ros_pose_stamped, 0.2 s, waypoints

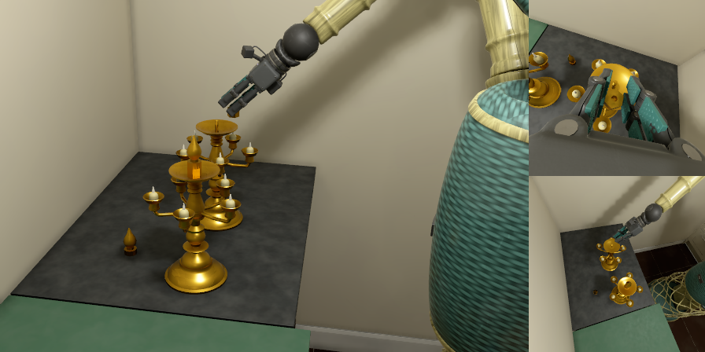R 754 -196 335, 68 22 -70, 30 -95 -1, 26. Camera 98 1031 772, 38 -83 -42, -90 -43 3
pose: {position: {x: 0.7545, y: -0.1958, z: 0.3345}, orientation: {x: -0.912, y: -0.137, z: -0.382, w: 0.062}}
gripper: {position: 0.0261}

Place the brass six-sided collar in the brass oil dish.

pose: {position: {x: 0.7660, y: -0.1919, z: 0.3343}, orientation: {x: -0.912, y: -0.137, z: -0.382, w: 0.062}}
gripper: {position: 0.0153}
